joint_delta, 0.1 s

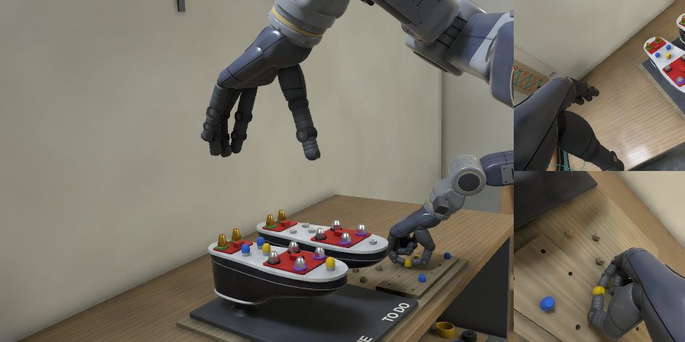R joints 81 53 -107 96 37 -45 21, 475 -287 22, 0 0 -100, 99 16 0, 3, tips 18 33 106, 18 59 107, 7 43 71, -10 40 63, -21 40 57. L joints -44 102 57 122 -81 -104 -76, 393 265 380, 0 0 -100, -100 0 0, 96, tips 15 12 123, 21 -106 124, 4 -106 125, -13 -107 122, -28 -104 102. Torso joints 674. Base. Camera 2 747 482, 64 -74 -20, -77 -64 -6

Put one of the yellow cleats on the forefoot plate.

R486526525558505444537497t500506498i501493497m500500498r500500498l501500499 L501501499499499499500500 B500500500
